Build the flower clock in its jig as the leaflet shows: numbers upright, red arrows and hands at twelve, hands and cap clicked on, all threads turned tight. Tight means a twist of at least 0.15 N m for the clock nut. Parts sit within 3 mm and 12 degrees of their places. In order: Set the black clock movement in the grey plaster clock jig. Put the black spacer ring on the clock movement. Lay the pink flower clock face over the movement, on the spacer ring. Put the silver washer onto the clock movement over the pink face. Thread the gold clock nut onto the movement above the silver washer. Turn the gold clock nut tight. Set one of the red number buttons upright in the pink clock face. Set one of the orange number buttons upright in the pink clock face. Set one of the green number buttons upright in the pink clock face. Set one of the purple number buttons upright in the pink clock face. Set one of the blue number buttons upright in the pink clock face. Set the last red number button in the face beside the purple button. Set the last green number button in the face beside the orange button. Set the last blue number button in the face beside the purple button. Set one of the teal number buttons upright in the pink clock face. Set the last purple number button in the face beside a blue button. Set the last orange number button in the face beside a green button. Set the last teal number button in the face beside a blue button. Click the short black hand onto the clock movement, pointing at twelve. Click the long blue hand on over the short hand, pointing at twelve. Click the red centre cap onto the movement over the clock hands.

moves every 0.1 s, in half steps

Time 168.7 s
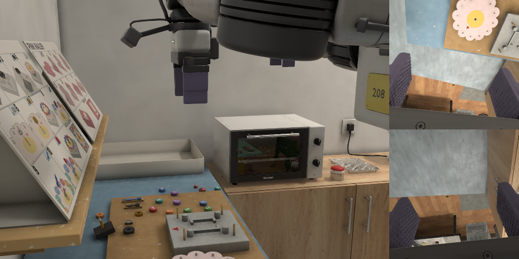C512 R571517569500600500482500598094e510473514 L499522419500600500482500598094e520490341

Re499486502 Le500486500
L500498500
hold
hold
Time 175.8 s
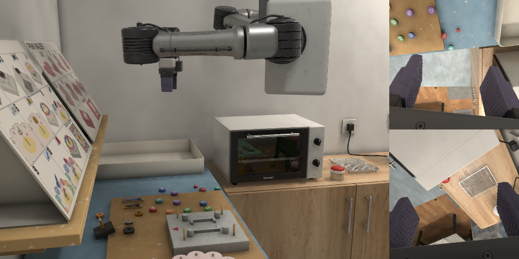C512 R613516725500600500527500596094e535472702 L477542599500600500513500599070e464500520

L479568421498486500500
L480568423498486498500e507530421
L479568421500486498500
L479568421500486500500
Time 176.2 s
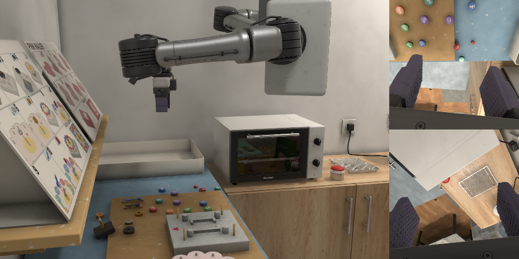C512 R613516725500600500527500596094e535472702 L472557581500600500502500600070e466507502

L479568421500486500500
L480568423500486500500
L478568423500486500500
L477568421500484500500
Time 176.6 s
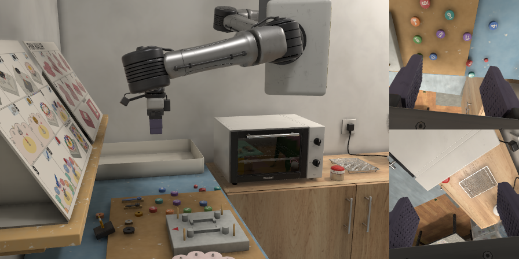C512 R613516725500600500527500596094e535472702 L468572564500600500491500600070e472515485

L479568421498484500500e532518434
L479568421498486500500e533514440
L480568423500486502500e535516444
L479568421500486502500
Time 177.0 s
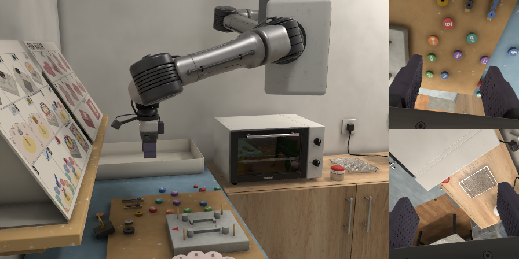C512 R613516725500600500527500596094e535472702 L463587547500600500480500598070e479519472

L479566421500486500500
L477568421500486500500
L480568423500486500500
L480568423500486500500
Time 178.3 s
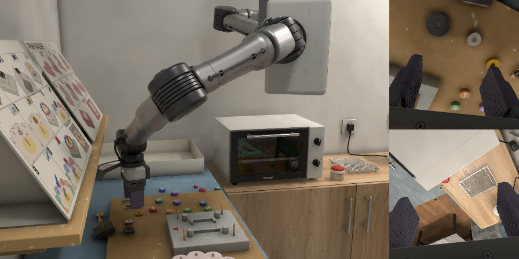C512 R613516725500600500527500596094e534472702 L455612518500600500462500593070e492525457

Le522534493
Le524534493
Le526538495
Le526538497
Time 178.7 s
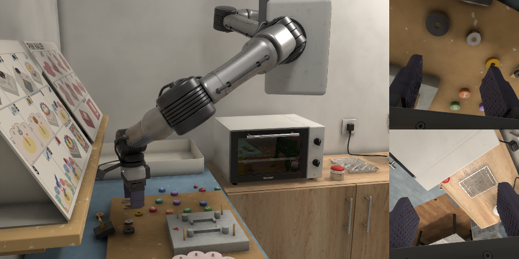C512 R613516725500600500527500596094e535472702 L455612518501600500462500593070e497533456

Le526538498
Le526538500
Le526540502
Le526540504
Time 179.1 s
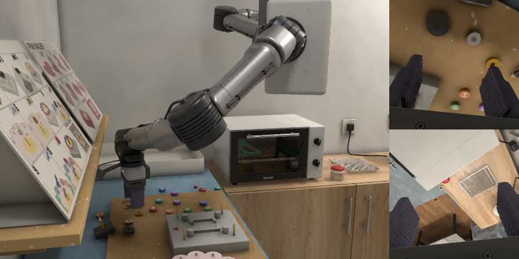C512 R613516725500600500527500596094e534472702 L455612518501600500462500593070e502541456

Le526540506
Le529542508
Le529544512
Le529546516
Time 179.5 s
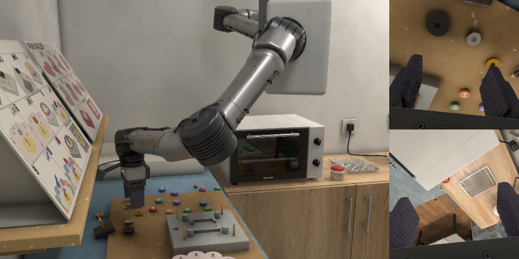C512 R613516725500600500527500596094e535472702 L455612518501600500463500593070e508550458

Le523534513
hold
hold
L490518499498500502500
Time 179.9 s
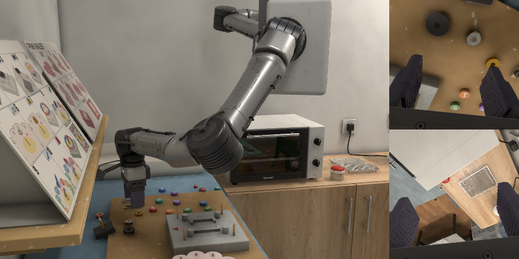C512 R613516725500600500527500596094e535472702 L455612518500600500462500593070e511555460

L482538497
L478550499
L474554500500498500500
L468550496502498492500
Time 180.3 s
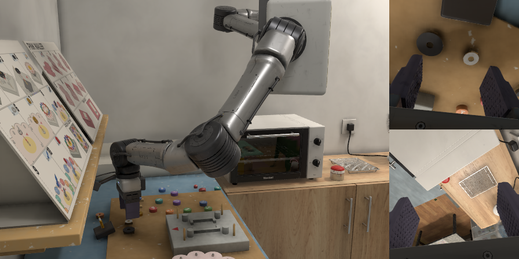C512 R613516725500600500527500596094e534472702 L451622518500600500462500592070e510558465

L463540490503500484500
L459522486504500474500
L459508482506500470500
L465500486504502474500
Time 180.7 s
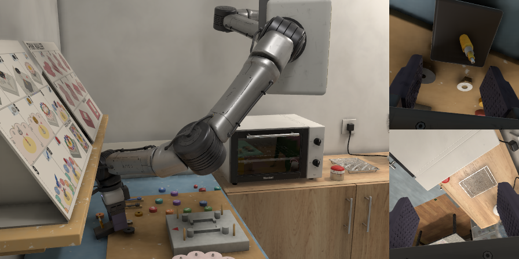C512 R613516725500600500527500596094e534472702 L442628515518598503462504592070e502560475

L475498489503502480500
L490500495501500488500
hold
hold
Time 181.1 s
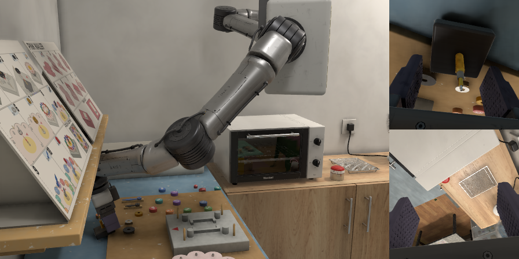C512 R613516725500600500527500596094e534472702 L439628514528596504463506593070e497558480

L500500500
L496500498
L488504495
L477510491
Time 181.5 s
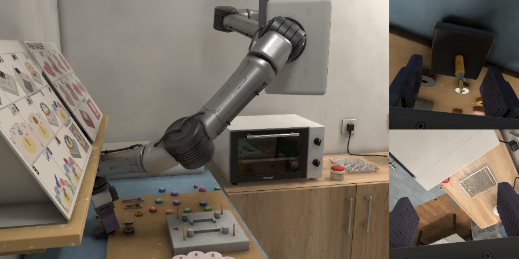C512 R613516725500600500527500596094e534472702 L438628513528596504463507593070e497558481

L473512490
L475512491
L488508495
hold
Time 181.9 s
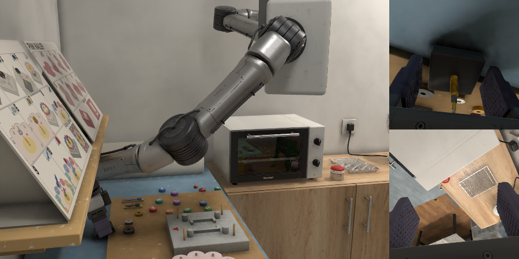C512 R613516725500600500527500596094e535472702 L433631511528596504463507593070e493557486

hold
L500502500500500500475
hold
L500500500
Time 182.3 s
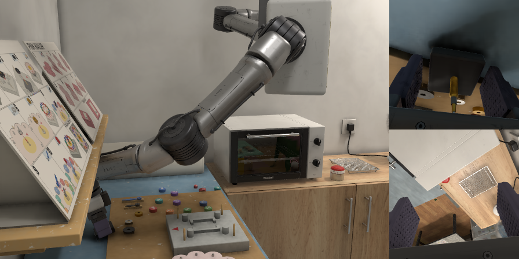C512 R613516725500600500527500596094e534472702 L433631511528596504463507593070e493558486

hold
hold
hold
hold
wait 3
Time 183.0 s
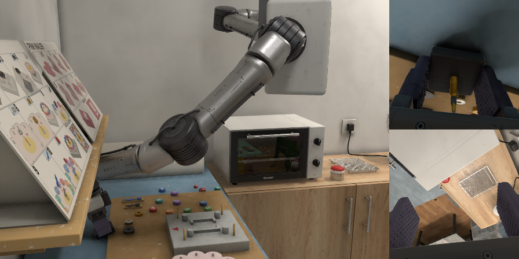C512 R613516725500600500527500596094e534472702 L433631511528596504463507593055e493558486

L500496500497500516500
L502490500494498530500
L510482497494498536500
L516476497496500536500
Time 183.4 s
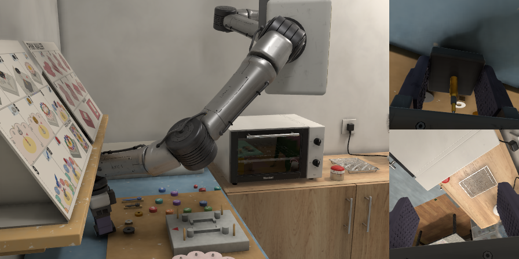C512 R613516725500600500527500596094e535472702 L434629511513599501462504592055e500558476

L546472495497504522500
L578472492500508506500
L595472488500510500500
L599468486500510498500e548466427
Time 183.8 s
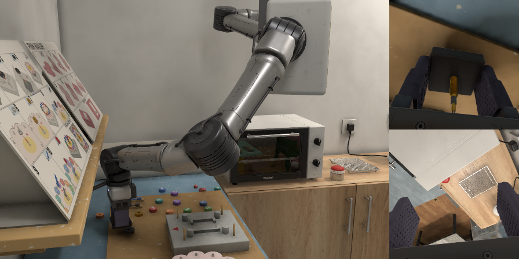C512 R613516725500600500527500596094e535472702 L449622509499600500466500594055e511556461

L599466486500510498500
L599466486500508498500
L601466488500508498500
L601468488500510498500
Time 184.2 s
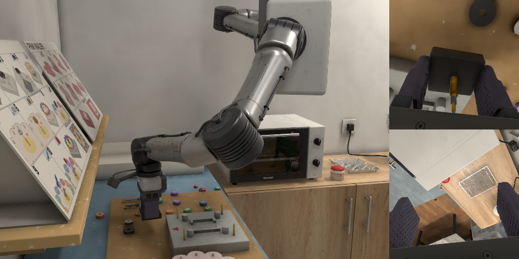C512 R613516725500600500527500596094e535472702 L471615507499600499472500596055e521546446

L601478486500510498500
L603492486500510498500
L603506488502510498500
L597516488502510498500
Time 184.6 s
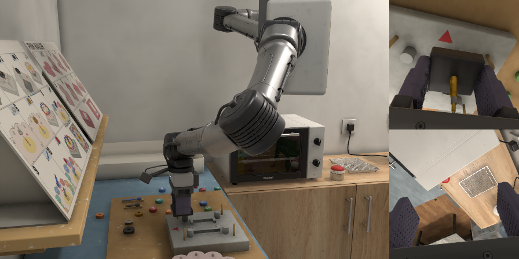C512 R613516725500600500527500596094e535472702 L490612504499600499479500598055e529536437

L578518490500508500500
L556514493
L530506496500502500500
hold
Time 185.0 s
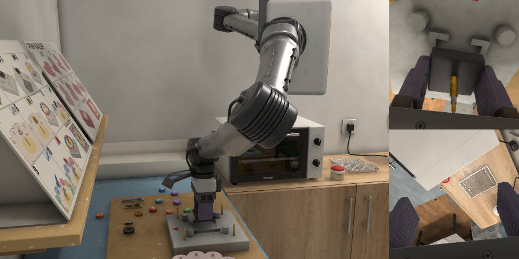C512 R613516725500600500527500596094e535472702 L506615502499600500484500599055e533533434

hold
hold
L500512504500498498500
L502524506
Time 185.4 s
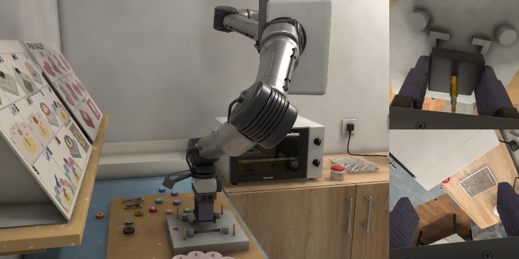C512 R613516725500600500527500596094e535472702 L506616503500600500483500599055e533534435

L502528504500498500500
L500524502
L500514500
L500504500
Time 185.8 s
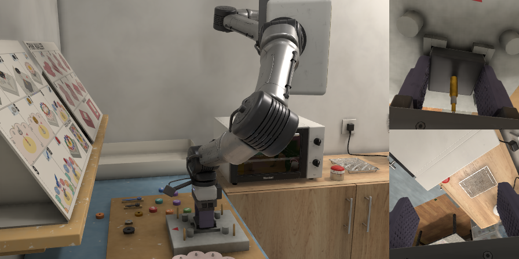C512 R613516725500600500527500596094e534472702 L506621503500600500482500598055e534538436

hold
hold
L500504500
L500510500500500500515
hold
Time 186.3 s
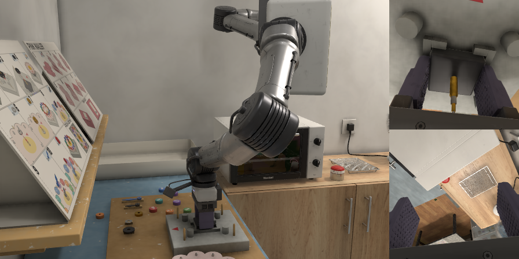C512 R613516725500600500527500596094e534472702 L506622503500600500482500598055e535538436

hold
hold
hold
hold
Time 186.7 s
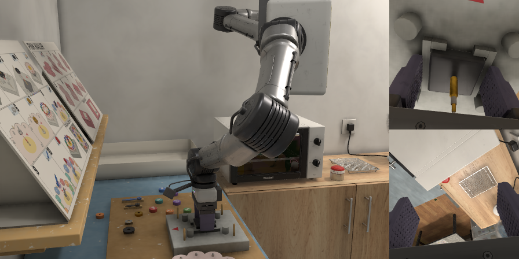C512 R613516725500600500527500596094e534472702 L506623503500600500482500598070e535539436

hold
hold
L498480500
L498458500
L496444500
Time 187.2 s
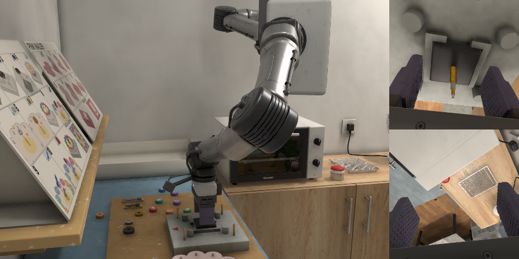C512 R613516725500600500527500596094e535472702 L506617503500600500482500598070e534536435

L492444500500500500476
L470454504
L444470505
L420492511
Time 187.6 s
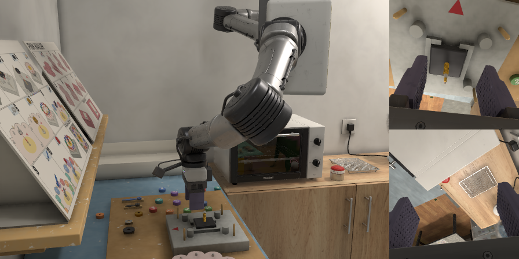C512 R613516725500600500527500596094e535472702 L497608504500600500482500598056e530531435

L409512511
L407526511
L407534511e466550542
L409538511
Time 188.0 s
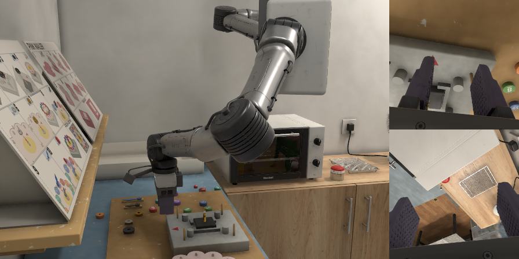C512 R613516725500600500527500596094e534471702 L477614507500600500482500598046e524542442

L410540509
L414542509
L418540509
L432532508
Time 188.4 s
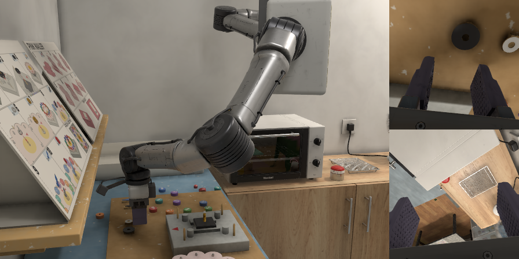C512 R613516725500600500527500596094e534471702 L458623509500600500482500598046e516552454

L452524505
L476512501
hold
hold
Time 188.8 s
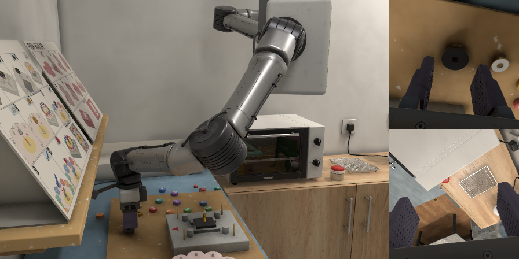C512 R613516725500600500527500596094e534471702 L454625509500600500482500598046e513555458

hold
hold
L496512498
L490522499
L490524501
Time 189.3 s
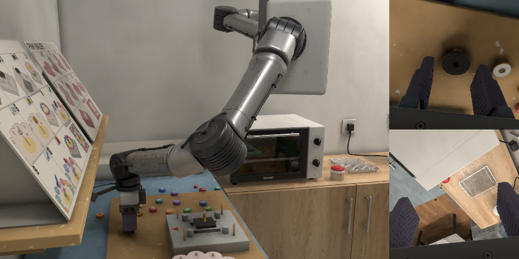C512 R613516725500600500527500596094e534471702 L453627509500600500482500598046e513556460

L494520500500500500477
L498514498
L500506500
L500502500
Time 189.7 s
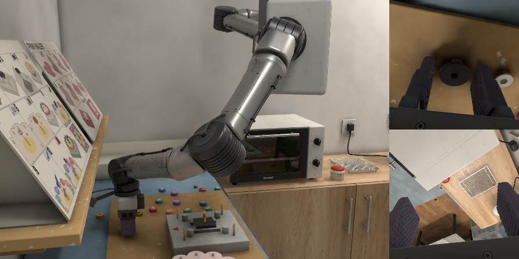C512 R613516725500600500527500596094e534471702 L452630509500600500482500598045e513557461

hold
hold
hold
hold
hold
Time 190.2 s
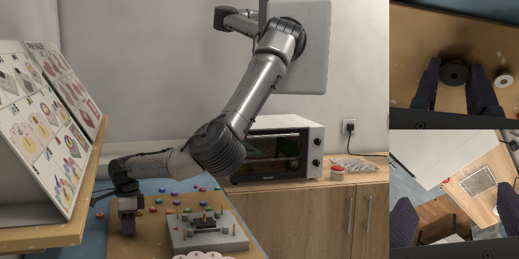C512 R613516725500600500527500596094e534471702 L452630509500600500482500598033e513557461

L510484499500494500500
L526468498500486500500
L552462493500472500500
L574462490500460500500
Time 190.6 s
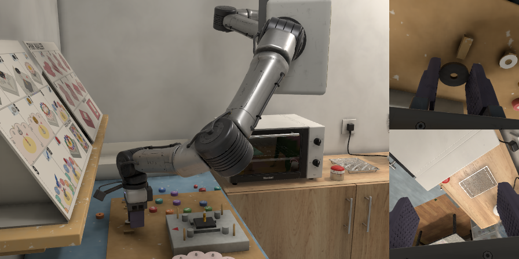C512 R613516725500600500527500596094e534471702 L460624508500600500467500594033e516555456

L588462489500454500500
L590462491500450500500
L588462491500450500500e541464452
L588460491500450498500
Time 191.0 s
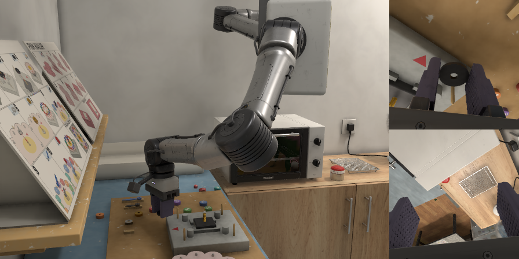C512 R613516725500600500527500596094e535472702 L477616506499600500439500579033e527548445

L590460491500450498500
L590464491500450500500
L590472491500450500500
L584482491502454500500
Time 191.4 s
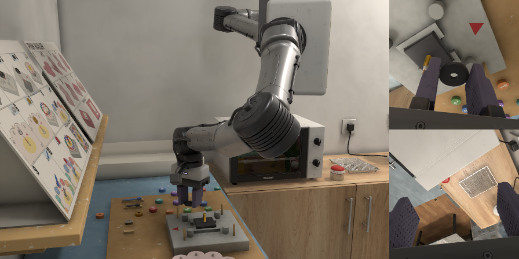C512 R613516725500600500527500596094e535472702 L499608504499600500412500547033e535538436

L562496492502464500500
L540506496500476498500
L518506499
L506502500500498500500
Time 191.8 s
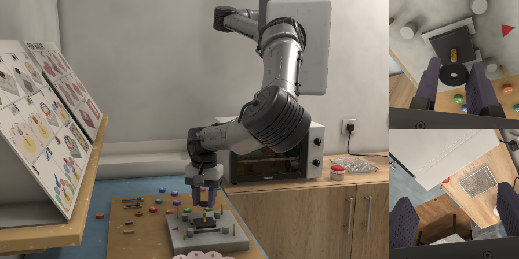C512 R613516725500600500527500596094e535472702 L506608503500600500406500534033e539535433

hold
hold
L500516500
L500534500
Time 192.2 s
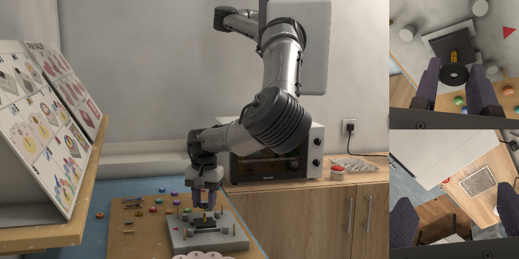C512 R613516725500600500527500596094e535472702 L506610503500600500406500534033e540536434

L500544500
L500544500
L500538500
L498530500500498500513
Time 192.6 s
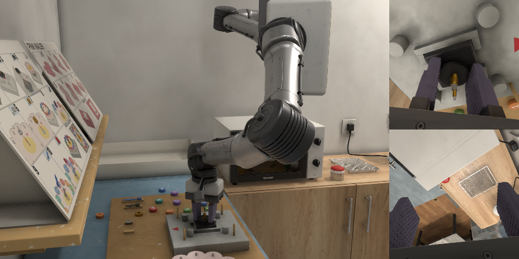C512 R613516725500600500527500596094e534472702 L506620503500600500406500534033e542542436

L498516500
hold
L500500500
hold
hold
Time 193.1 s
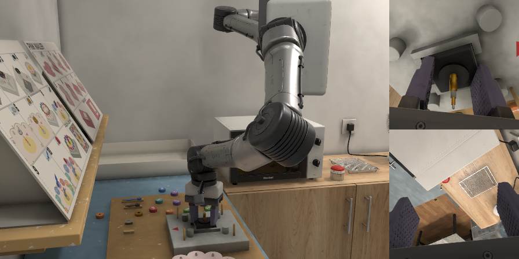C512 R613516725500600500527500596094e534472702 L506621503500600500406500533046e543543437

L500478500
L500456498
L500444492
L503446482500500500540
